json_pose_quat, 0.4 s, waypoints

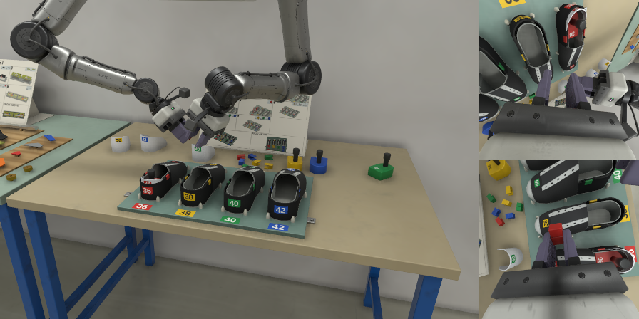R 145 -9 159, -1 69 -73, 100 0 -1, 17. L 245 63 195, -17 -48 -86, -29 -81 51, 27. Base. Camera 1135 396 538, -89 -22 -39, -24 97 2
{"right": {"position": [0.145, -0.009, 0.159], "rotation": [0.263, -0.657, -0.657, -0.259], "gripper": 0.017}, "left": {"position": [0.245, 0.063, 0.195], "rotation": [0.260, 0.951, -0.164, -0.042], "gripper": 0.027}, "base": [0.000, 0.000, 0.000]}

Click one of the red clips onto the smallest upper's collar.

{"right": {"position": [0.160, -0.014, 0.168], "rotation": [0.274, -0.653, -0.652, -0.270], "gripper": 0.000}, "left": {"position": [0.170, 0.065, 0.231], "rotation": [0.374, 0.927, -0.014, -0.007]}}
